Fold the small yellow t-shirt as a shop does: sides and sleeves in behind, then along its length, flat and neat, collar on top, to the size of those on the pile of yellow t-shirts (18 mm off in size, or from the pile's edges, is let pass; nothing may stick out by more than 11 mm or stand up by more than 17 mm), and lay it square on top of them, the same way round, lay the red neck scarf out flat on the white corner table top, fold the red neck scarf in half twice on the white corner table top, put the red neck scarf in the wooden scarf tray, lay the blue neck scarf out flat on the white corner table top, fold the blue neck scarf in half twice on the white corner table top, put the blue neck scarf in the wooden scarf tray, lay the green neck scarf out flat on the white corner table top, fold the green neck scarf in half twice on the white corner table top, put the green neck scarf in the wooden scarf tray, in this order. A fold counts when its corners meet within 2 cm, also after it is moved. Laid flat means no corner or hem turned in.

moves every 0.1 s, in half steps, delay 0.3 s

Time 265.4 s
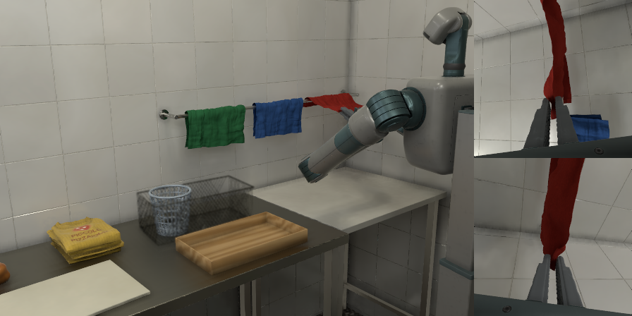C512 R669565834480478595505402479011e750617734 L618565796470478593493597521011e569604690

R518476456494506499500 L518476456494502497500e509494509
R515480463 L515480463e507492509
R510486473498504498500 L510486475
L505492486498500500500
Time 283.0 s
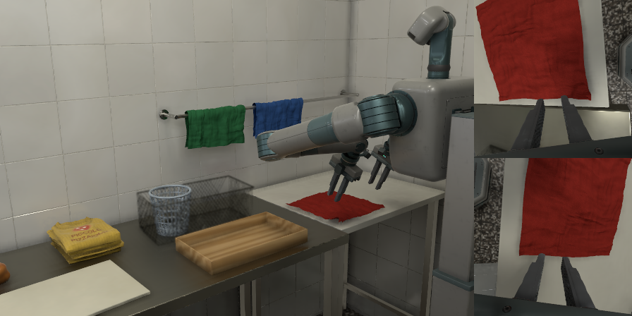C512 R642641748477592531445461574031e737613725 L590640709477592531555538426031e526576662

R449452564487500491500e443402581 L447452563489500491500
R451458562487500491500e446404571 L449458560489500491500
R455464560489502493500e448422555 L451466556491500493500
R460470553492502495500e449446538 L456472550491500493500
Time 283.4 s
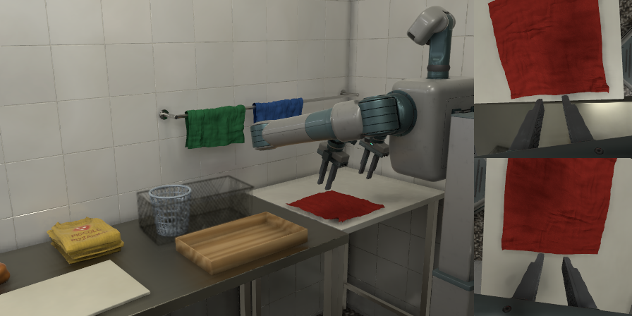C512 R635633757482595525443469576034e726600741 L583633719482595524557530423034e521566661

R465478543494500497500 L465480541
R478486528 L478486528498500496500
L489492513
R496494502500500500500
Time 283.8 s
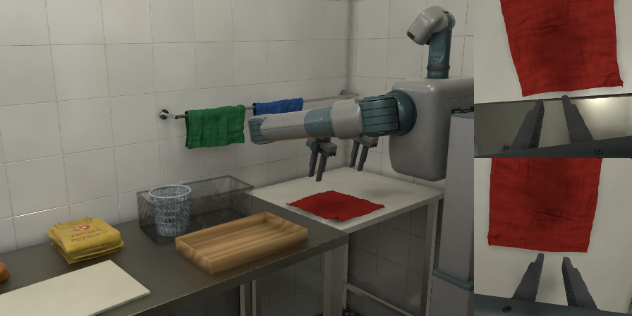C512 R627627768487597518442478579034e718587750 L575627729487598518558522422034e520560661

hold
hold
hold
R511502485500500500497 L508504481500500500497
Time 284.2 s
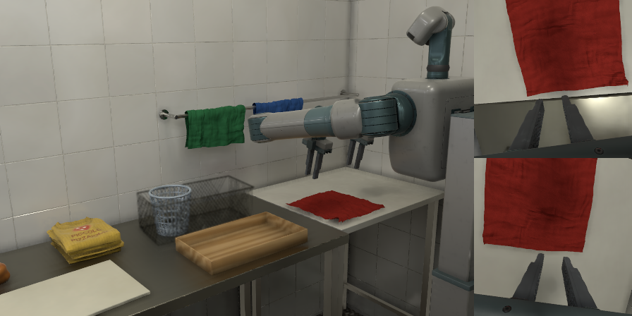C512 R625626771488598517442479579034e714585752 L572626732488598517558521421034e520559661

R524506470500500500494 L521508464498500500494
R538512455e540490497 L533514443
R547516444500500498496e550486496 L542518430498500500496
R555524435498500498500e555492491 L548526422
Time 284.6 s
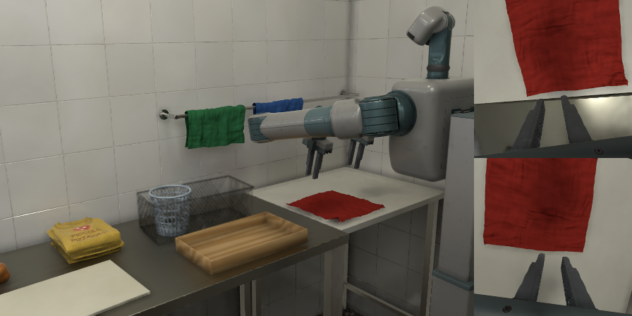C512 R625626771488598517442479579031e714585752 L573626732488598517558521421031e520559661

R558534431496500498495 L549534418498500498495
R560544429 L549544416
R560550431498500498495 L549550416498500496495
R558554431498500498500 L549554416
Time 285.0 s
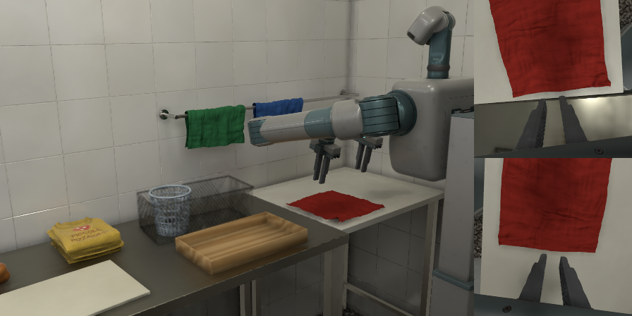C512 R633629762488598517442479579019e722584751 L580629721488598516558520421019e519562660

R557558433 L547558420498500498500
R553562437496500496500 L544560426496500498500
R549564442 L540562432496500496500
R542566450496500496500 L535562441496500496500
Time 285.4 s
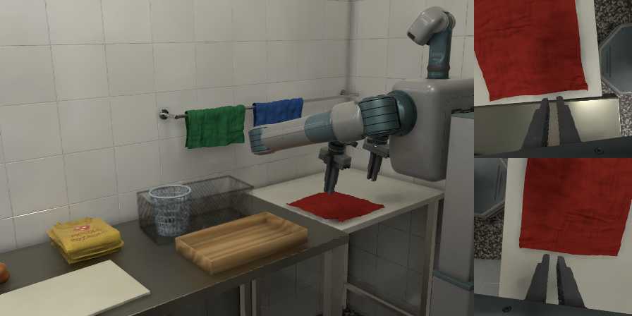C512 R643637751489598516442481579014e732586747 L588637708489598515558519421014e520569658

R537566457496500496497 L530562449496500496497
R529562463496500496500 L523556460496500496497
R524554472 L517550468
R513540485498500498500 L509540483498500498500
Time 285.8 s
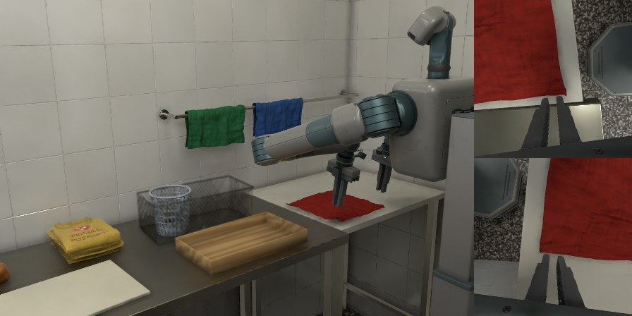C512 R650648742490599514442483580014e740590742 L594648697490599513559517421014e522578656

R502528496 L502530496
R492520503 L497524506
R489520507 L493522511
R489520509 L491522513
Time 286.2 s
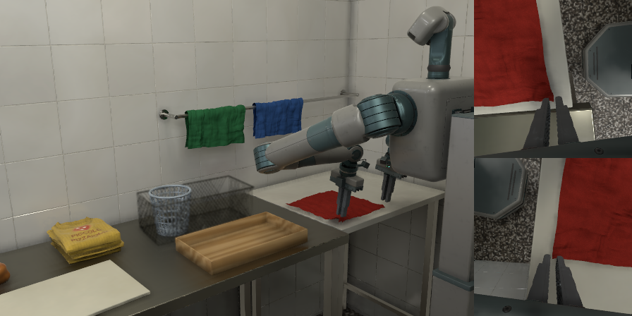C512 R654657739492599512442486580011e744593738 L597656693491599512559514420011e524585654

R489520511 L491522513
R487518509 L491522513
R487518509 L491522513e500500500
R487518507 L493520513
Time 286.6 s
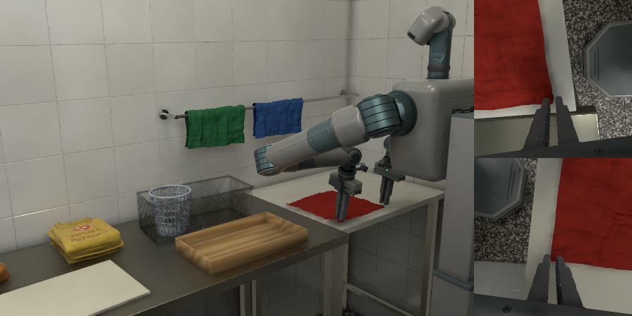C512 R652660740492599511441486580011e743594738 L596660695492599511559514420011e524587653

R489516507 L493518513
L497512508
L498504502
R498486498 L500488498
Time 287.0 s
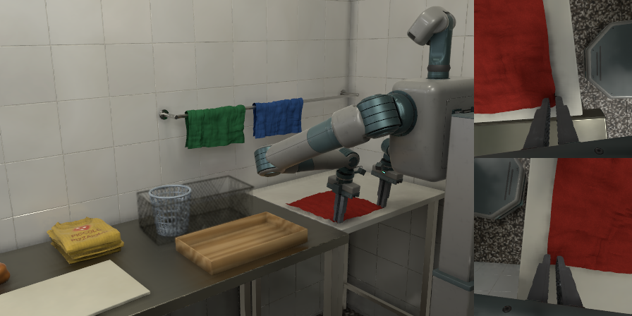C512 R650664742492599511441486580011e741596737 L595663698492599511559514420011e524587653

R500470498 L500470496
R500454498 L498454498
R500444498500500500505 L498444498500500500505
R496440502498500498500 L496440502498500498500
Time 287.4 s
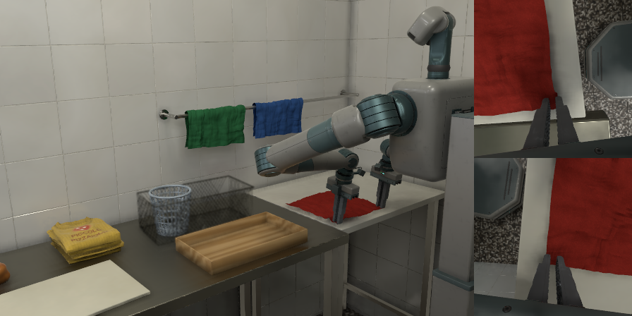C512 R650664742492599511441486580011e740597737 L594664699492599511559514420011e525587653

R491436507498500498503 L493438509498500498503
R483436515496500496500 L484436519496500498500
R476436524496500496503 L476436530496500498503
R465436537 L467438543496500496500
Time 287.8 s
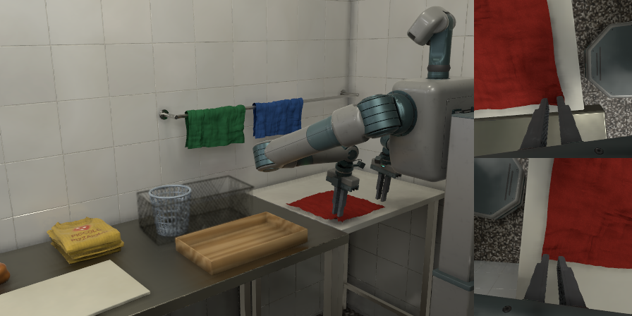C512 R650655743492599511442486580020e740594739 L594655699492599511559514420020e523583654

R458440546496500498503 L462440553496500496504
R450446554 L453446562
R445452559496500496503 L450452568498500498500
R443460561 L446462573498500498500
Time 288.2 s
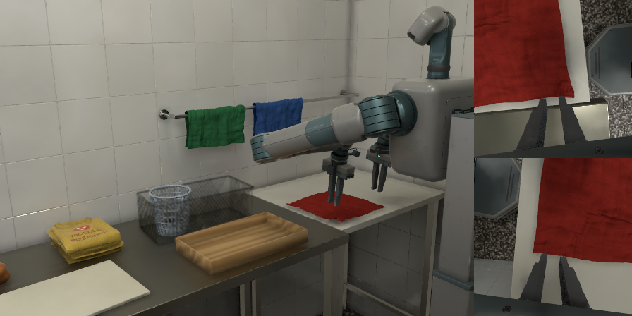C512 R646646748494599509441489580025e735590744 L590645704493599509559511420027e521576656

R443466561 L448468573498500498504
R449476556498500498500 L451476566498500498500
R456482548 L459482556
R471488533 L473488536
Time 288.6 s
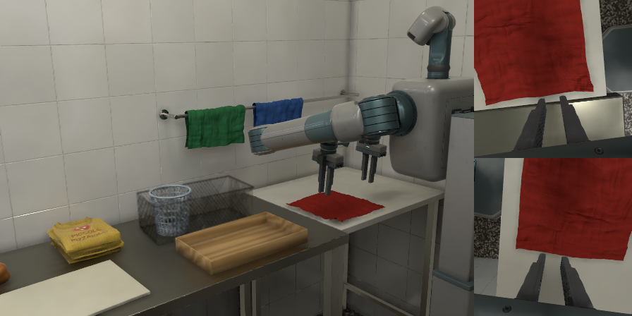C512 R637638757495600506441492580028e725587749 L582638716495600507559509420031e520569658

hold
hold
hold
L500498498
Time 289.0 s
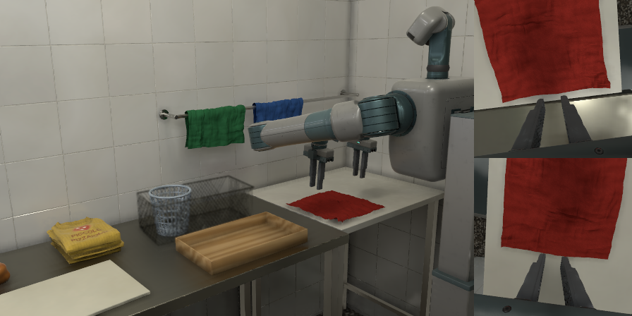C512 R630636765496600505441493581028e716585752 L576636725496600505559507420031e520566659

hold
R494498504 L494500504
R484498519 L485500517498500498500e505492508
R471500537500498498500 L475502532498498498500
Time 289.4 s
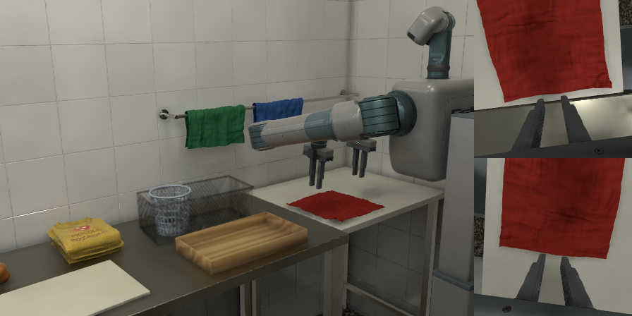C512 R630636765496600506441493580028e716585752 L576635725495600506559507420031e520566660

R460504550498498498500 L464504545
R453510560498498498503 L456510554498498498500
R447514567498498498500 L451514560498498498500
R446520569 L451520562498498498500
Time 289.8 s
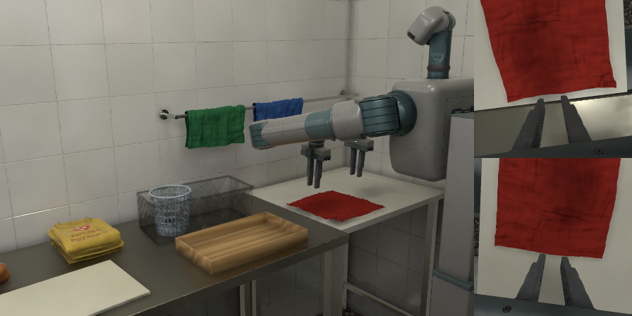C512 R628636768496600505441493580028e713584752 L574636728496600505559507420031e520565660

R446526569500496498500 L453526562498498498500
R447534567500496498500 L455534560498496498500
R453540562498496498500 L457540556
R457544556498498498500 L460546552500496498500
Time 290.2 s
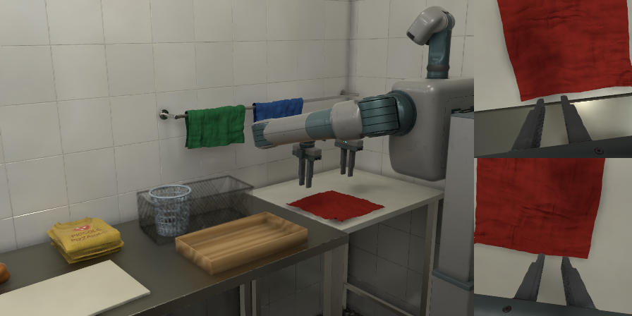C512 R619639780497600503440496580031e703583754 L566639739497600503560504420031e523565663

R462548549498498498500 L464548545500498498500
R467550541500498498500 L469550539498498498500
R475550534500498498500 L475550532498498498500
R480550526 L480552524
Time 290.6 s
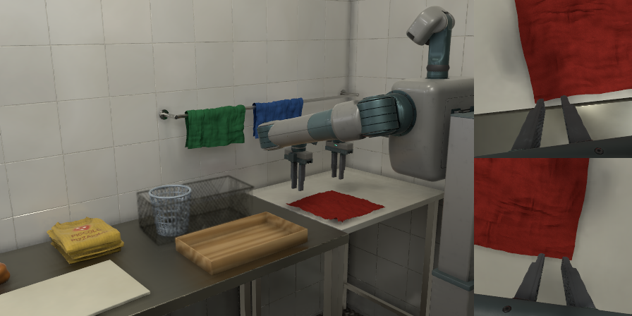C512 R611646791499600501438499579031e691583754 L559646748499600501562502421031e528567668

R484552519 L484552519
R487552513 L487552513
R491548509 L493548509
R496542504 L494542504
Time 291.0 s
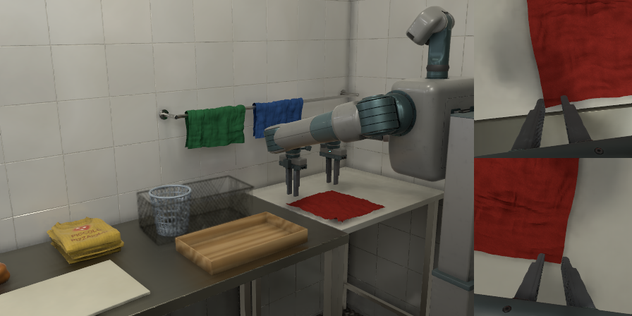C512 R607654797500600500437500578031e681583752 L555654754500600499563499422031e535571671

R498532502 L498532502e523512510
R500524498 L500526498
R500518498 L502518498
R500512496 L500512496
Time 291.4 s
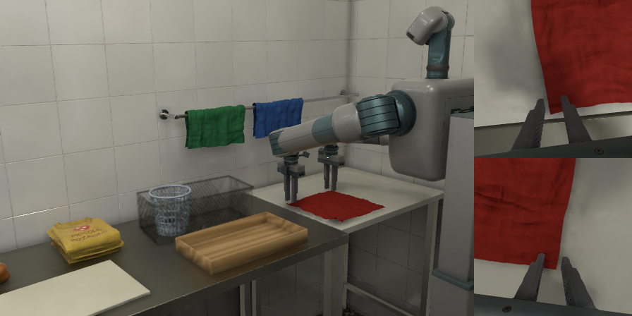C512 R605662798500600500437500578031e676585750 L553662756500600500563500422031e539575673

R502508496 L500508496
R502506496
hold
L500502498
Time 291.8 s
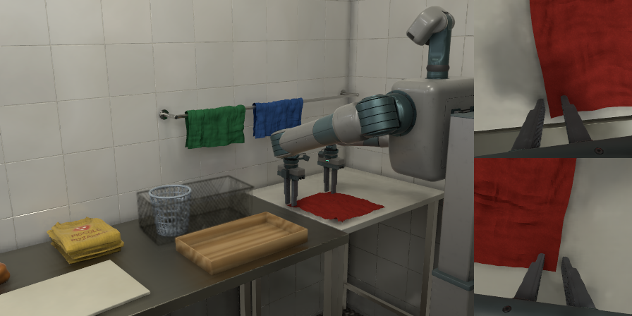C512 R605665799500600500437500578031e675587749 L553665756500600500563500422031e541576674

hold
hold
R502506496500498500497 L500502496500498500497
R503506494500498500493 L501502494
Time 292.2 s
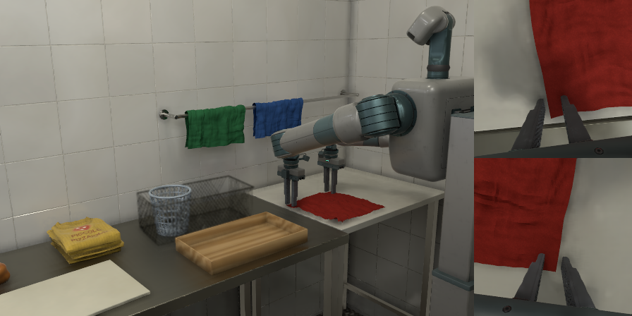C512 R605665799500600500437500578031e675587749 L553665756500600500563500422031e541577674

R505506492 L503502494500500500497
R505506492500500500495 L503502492500500500493
R505506492 L503502492
R505506492500500500496 L505502492502500500495
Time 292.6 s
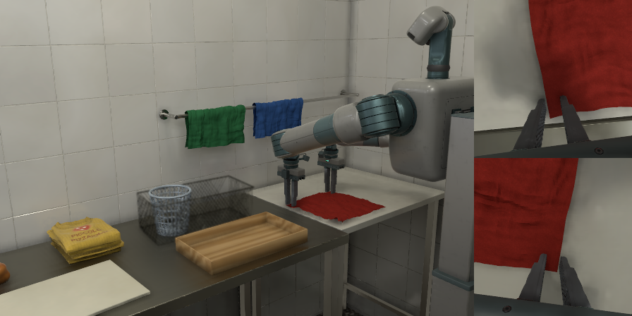C512 R605665798500600500437500577024e674586749 L554665756500600500563500423025e541577674

R507506489 L505502492
R507506489500500500494 L505502492500500500495
R507506489 L505502492
R507506491500500500493 L505502492500500500493
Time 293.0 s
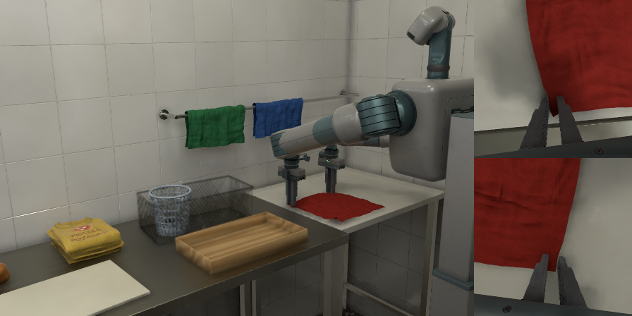C512 R606665798500600500437500577017e676587749 L554665755500600500563500422017e540577673

R509506491500500500493 L507502491500500500493
R509506489 L505502490500500500495
L505502492
hold
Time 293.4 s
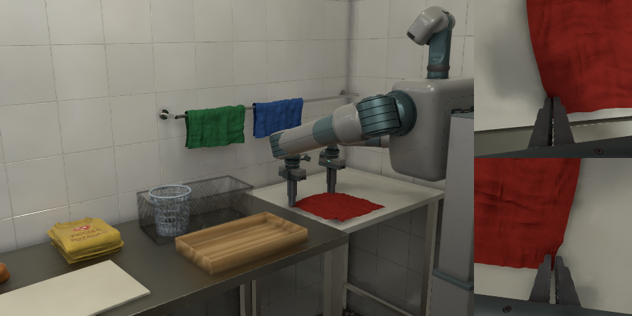C512 R606665797500600500437499577008e677587749 L555665754500600500563500422004e539577673

hold
hold
R504504496 L502498496
R504502496 L502490496500500500510
R504498496 L502484496500500500509
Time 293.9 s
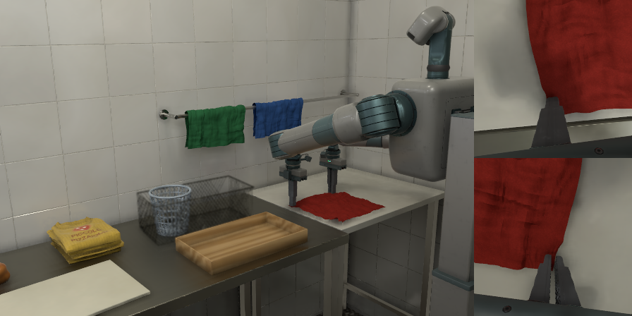C512 R607665796499600501437499577008e679588749 L555665754500600500563500422000e539577672

R504494496 L500478498500500500512
R502490496 L496478500
R502486496 L496484502500500500514
R500486496 L494490504
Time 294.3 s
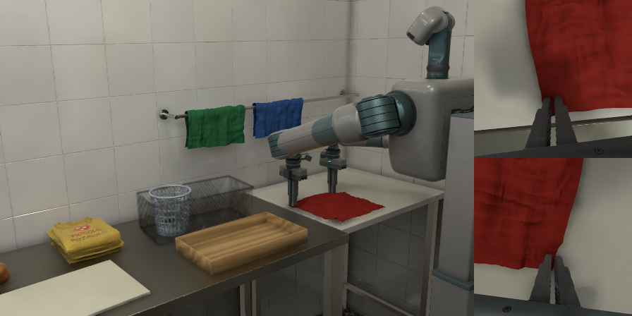C512 R607665796500600500437500577007e679588749 L555664753500600500563500422008e538577672

R500486498500500500495 L496494504
L496496502
hold
hold
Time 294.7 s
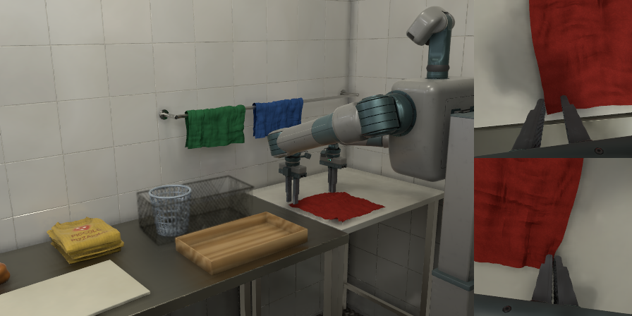C512 R607664796500600500437500577004e680588750 L555662754500600500563500422030e538575672

hold
hold
R502498496
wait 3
L501502494502500500510
L503506490504500502500
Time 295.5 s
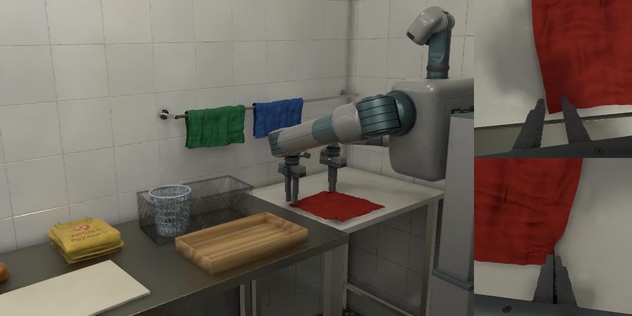C512 R607663796500600500437500577002e680587750 L554662755500600500563500422030e538575673

L503512490
L501514492
L500514496
L500512498
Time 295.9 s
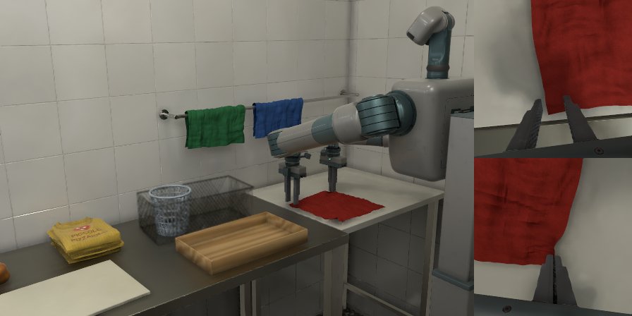C512 R607663796500600500437500577002e680587750 L555663754499600501563501422040e538576672

L500510498
L502506498500500500497
L502504496
L501504494500500500496
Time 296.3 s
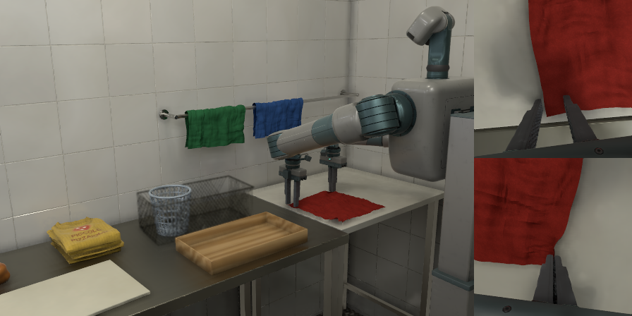C512 R607663796500600500437500577002e680587750 L555665754499600502563502422040e538577671

L501504494
L503504494500500500496
L503504492
L503504492502500502497
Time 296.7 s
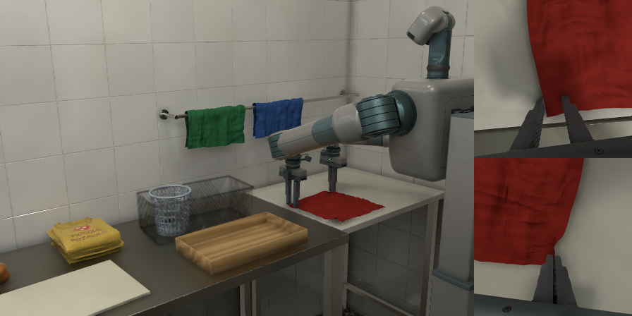C512 R607663796500600500437500577002e680587750 L555665754499600501563501422033e538577672

L503504492
L503504492500500500496
L503504492500500500500
L503504492500500500497
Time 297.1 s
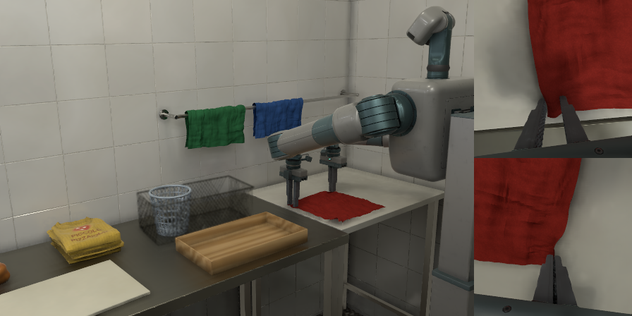C512 R607663796500600500437500577002e680587750 L555665753499600501563501422026e538577671

L503504492
L505504490500500500496
hold
L505504490500500500496
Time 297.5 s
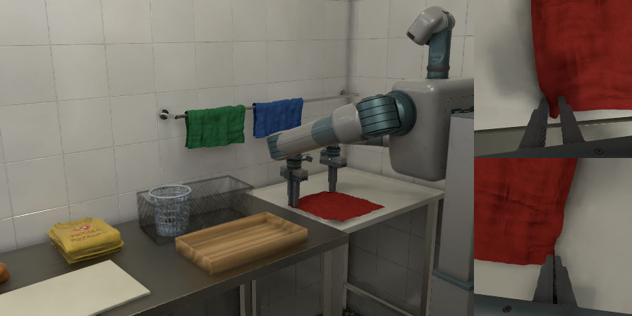C512 R607663796500600500437500577002e680587750 L556665753499600502563502422020e537578671

hold
L503504492500500500494
L505504490500500500494
L505504490
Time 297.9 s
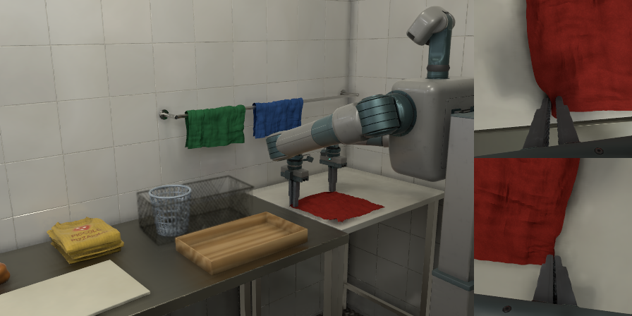C512 R607663796500600500437500577002e680587750 L556665752499600502563502422012e536578670

hold
hold
hold
hold
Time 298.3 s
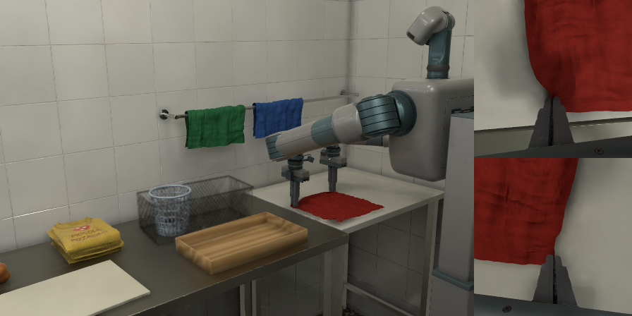C512 R607663796500600500437500577002e680587750 L557665751499600502563502422003e536578669

hold
R503486494502500500500 L503492492
R507474489504500502500 L507480487502500502500e490486499
R513462483504500504500 L510464481504500504500
R516452475504500506500 L514450479506500505500
R521446468506500505500e553490512 L520442472506500505500
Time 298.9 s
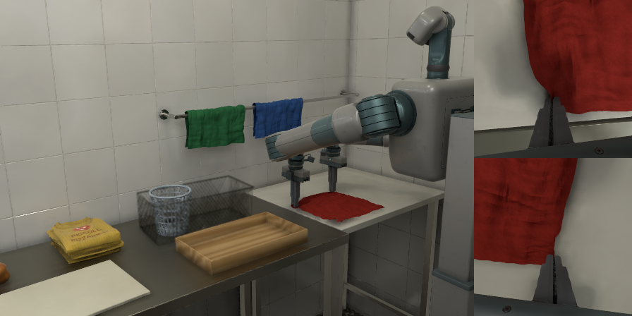C512 R607662796500600500437500577002e680587750 L557665751499600502563502422003e536578669

R525442464506500505500 L523440466506500505500
R531440457509500507500 L529436461508500505500
R534440453509500507500 L533436457509500507500
R540440445509500507500 L538438451509500507500
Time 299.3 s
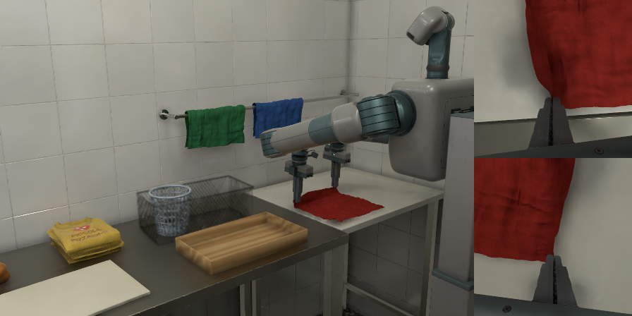C512 R610655792497600504437495577002e688587751 L560658747496600505563507422003e531574667

R545444438509500507500 L541440444509500507500
R548448432509500509500 L545444438509500507500
R554456427509500509500 L549452434511500507500
R558466423509500509500 L554462429511500507500
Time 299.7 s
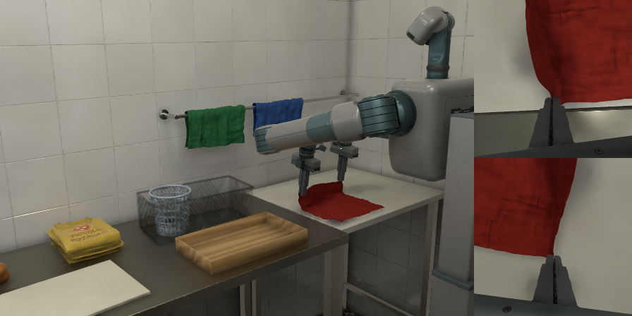C512 R615647786493599509437489577002e700586753 L564649742492599510562512423003e525570663

R559474419511500509500 L556472427511500509500e494494495
R559488417511500507500 L558484425509500509500
R559498417511500509500 L556494427509500509500
R559512419509500509500 L556508427509500507500
